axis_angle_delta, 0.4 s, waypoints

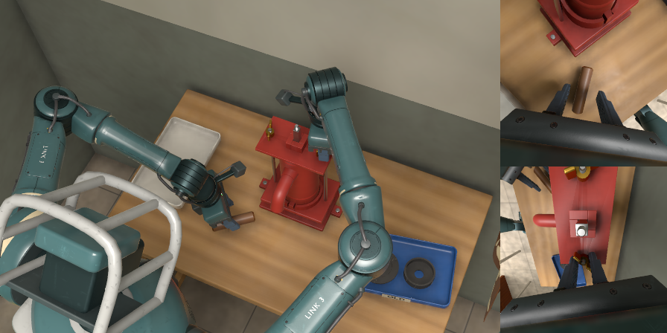R 560 -67 259, -1 0 -100, 92 39 -1, 22. L 404 82 64, 22 -20 -95, -64 -77 1, 50. Base. Camera -92 -484 1532, 36 35 -86, 58 -81 -9

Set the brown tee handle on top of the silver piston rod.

right position: 0.1 -0.1 0.0; rotation: -0.01 -0.01 -1.00 44.6; gripper: 1.0
left position: 0.0 -0.1 -0.4; rotation: -0.34 -0.56 -0.76 0.8
base: 0.0 0.0 0.0
